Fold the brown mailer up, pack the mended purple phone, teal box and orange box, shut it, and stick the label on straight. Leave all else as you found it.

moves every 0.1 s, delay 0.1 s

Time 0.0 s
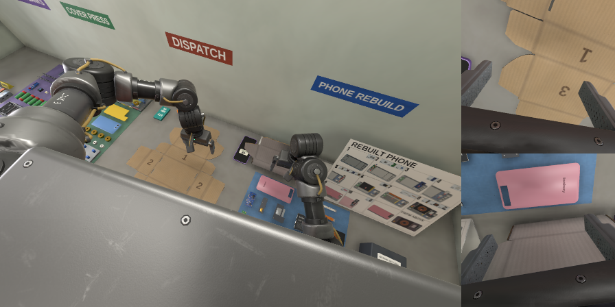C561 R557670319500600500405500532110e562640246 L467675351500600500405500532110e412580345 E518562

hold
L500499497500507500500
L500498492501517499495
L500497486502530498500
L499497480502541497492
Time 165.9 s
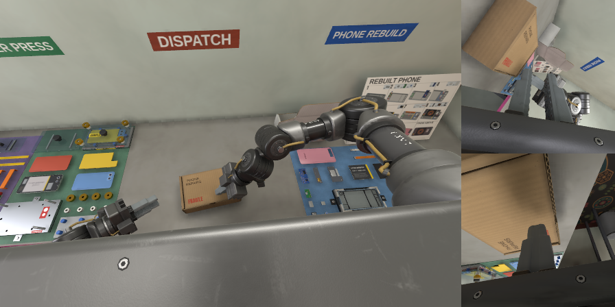C560 R492658301446583490520501402000e588589328 L441648292574533559508409541017e347584228 E494560

R577495530507502497500e574474475 L520502524493511517500
R577501530507503498500e574477465 L519501523493511518500e506510543
R576502530508503498505 L518501522492511519500
R576503530507503497500 L517500519492512519500
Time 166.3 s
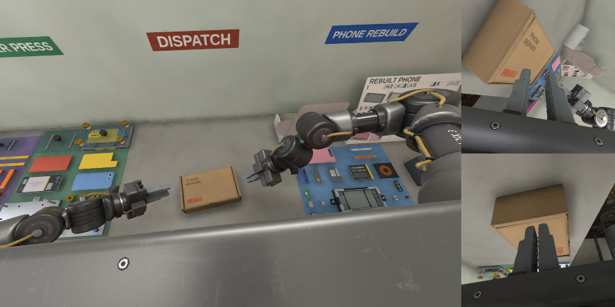C560 R520655313449586499518509402004e616578319 L448649301571554545534418546020e348588240 E494560

R577502530508503497500 L516498516492512519503
R578502528508504497500 L514495512492512520500
R578500523509504497503 L512493509491512520500
R581498517510504497500e541476443 L511490506491512520500
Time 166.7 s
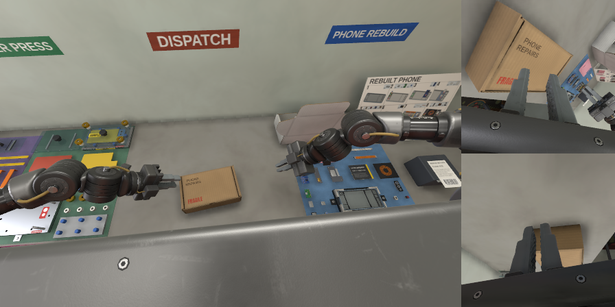C560 R549655323452587509514518403008e638571301 L455648307561574528559434546023e355590263 E494560

R581496511511504497500e537474440 L510489502491512520500
R582494505512505496500 L509486497491513520500e544467577
R582492500513506496504 L507484494491513520503e547454573
R582490495513506496500 L506482492491512520500e550443567
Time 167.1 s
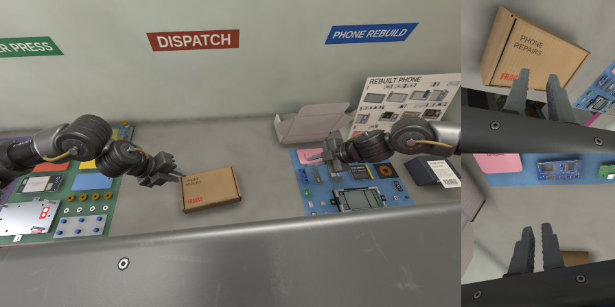C560 R580654328457587524510531405011e652562278 L459643309543589512580456541023e369583292 E494560

R582489493513505496500 L505481490491512520504e555438559
R581489493514505495500 L504481489491512520500e559435550
R580490494514506496503 L503482489492511519500e556440538
R580489494514506496500 L503484491493509516500e550449527
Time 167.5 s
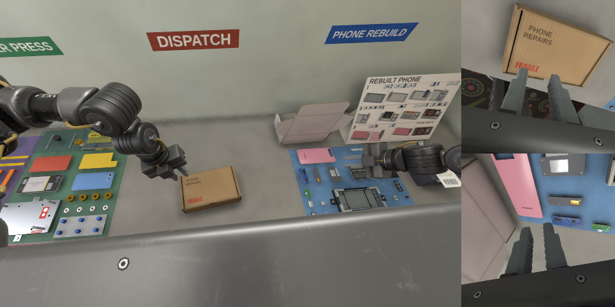C560 R612650326464584542506546412015e659552254 L461636307519598498594482530027e388560315 E494560

R581489493513506496500 L502488493494507511500e537464515
R582488492513505495500 L501494496496504506500
R580488491513505495503
R579488487514506495500 L499500499
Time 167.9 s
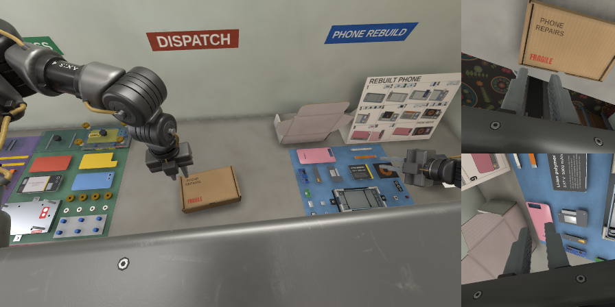C560 R642646323472576558502561421018e659545240 L461631305503599490598500521027e403545322 E494560

R568491486512505496500
R541495491507503498500e500501498
R515498498e500496508
Re500492514
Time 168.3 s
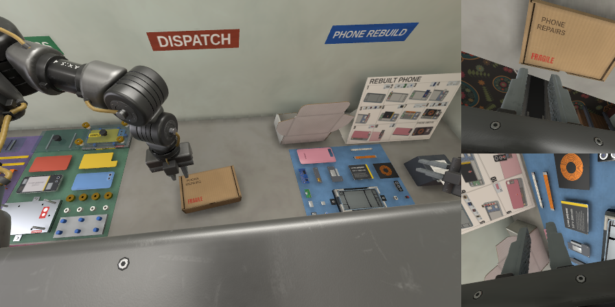C560 R668642319479568570502572431021e659544236 L462631304502599490598500521027e403545323 E494560

Re500492515
Re500494513
Re500495512
Re500496512
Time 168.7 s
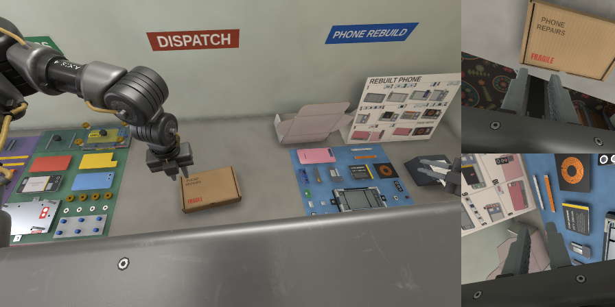C560 R669642319480568570501572431021e659542241 L462631304502599489598500521027e404545322 E494560

R500501499e500497513
Re499495512
Re499496512
Re499496512
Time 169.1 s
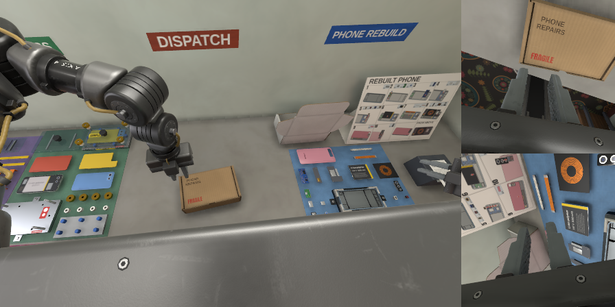C560 R668643319479568570501572431021e659540246 L462631304502599490598500521027e403545323 E494560

Re499497512
Re499497512
Re499499512
hold
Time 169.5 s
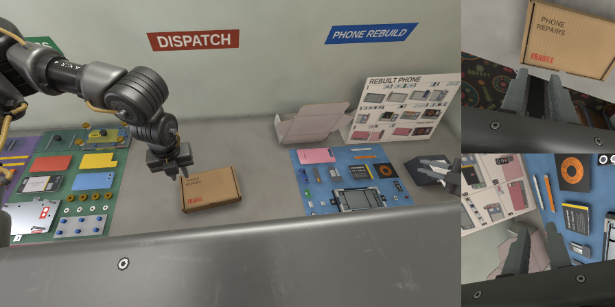C560 R669643319480568570501572431021e658539251 L462631304502599490598500521027e403545323 E494560

Re499500512
hold
Re498498514
Re498499513
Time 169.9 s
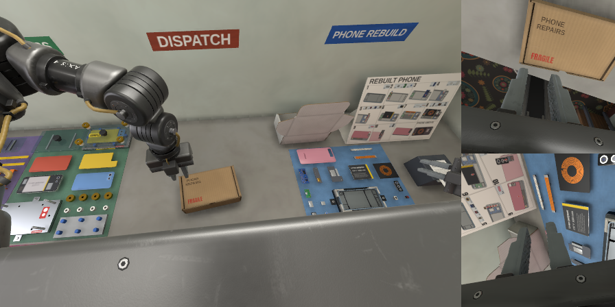C560 R668643319479568570501572431021e658539255 L462631304502599490598500521027e403545322 E494560

Re498500514
Re498500512
Re498501513
Re498501513
